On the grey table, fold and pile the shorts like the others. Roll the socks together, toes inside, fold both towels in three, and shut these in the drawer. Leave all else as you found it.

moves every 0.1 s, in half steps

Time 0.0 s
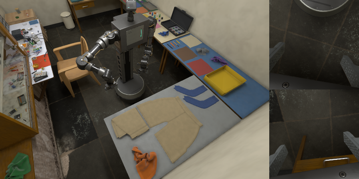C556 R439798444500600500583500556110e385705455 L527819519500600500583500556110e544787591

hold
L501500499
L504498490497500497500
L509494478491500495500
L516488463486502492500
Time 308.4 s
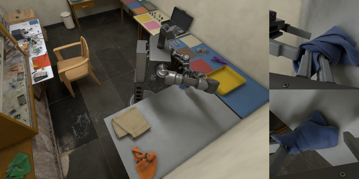C556 R649801474507593537483538409110e648704395 L651803485482526405498596526010e614780588

R512474514494500500500
R513478518
R518480522496500502500
R516488524
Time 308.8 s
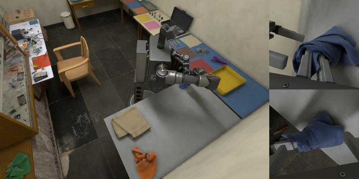C556 R652796478507594534483535408110e649700400 L651803485482526405498596526010e614780588

R518492525497502500500
R516500526499504501500
R516504526
R512508522501504501500
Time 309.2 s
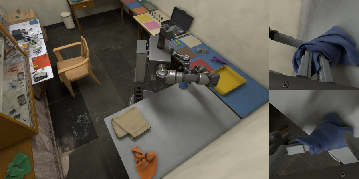C556 R655796483506594533481534408110e650699406 L651803485482526405498596526010e614780588

R509506517
R506504508500502500500
hold
hold
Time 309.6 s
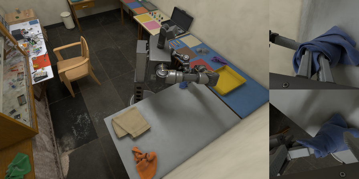C556 R657797485506594533479534408110e651701408 L651803485482526405498596526010e614780588

hold
L500500500500500500497
hold
hold
L500500500500500500497
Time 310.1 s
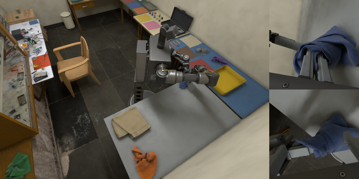C556 R657797485507594533479534408110e651701408 L651803485482526405498596526005e614780588

hold
hold
R498496496499502501500
R500490486496504502500 L499498499
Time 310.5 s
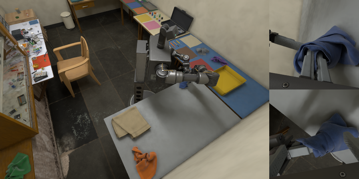C556 R657796485506594532479533408110e651700408 L651803485482526405498596526004e614780588

R499482475493508502500e497472497 L499496499499500501506
R499474463490510502500e494458495 L499496499497500500500
R499470455486512503500e494460492 L499494499497500500500
R500472450485512505500e493462490 L498492496497500500500
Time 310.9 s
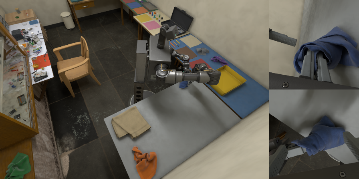C556 R656791477507597525471526408110e650694407 L651802485482524405498597525004e614781588

R498476449485512505500e493466490 L498490496497500500500
R496484449487512505500e493472487 L498492496496500502500
R496488449490516507500 L500490497493500502500
R494492451496520513500 L501488496490500502500
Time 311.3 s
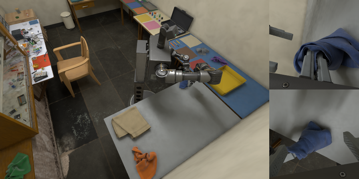C556 R656788467505599516461517409110e648688404 L651801484482520404497598521004e613781588

R494494451499524516500 L500486494489500503500
R493494449501526517500 L501486493487500502500
R493496449501526517500 L501484493487500502500
R491496451502524516500 L500482494486500503500
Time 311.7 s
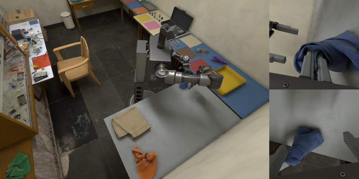C556 R655787457496599517444512418110e646688394 L651798483482512402495599513004e613782586

R490496449500524514500 L500480494486500503500
R488496448499524516500 L501480493486500503500
R488496448501524517500e479498453 L501480493487500502500
R490498447501524517500 L501480493487500502500
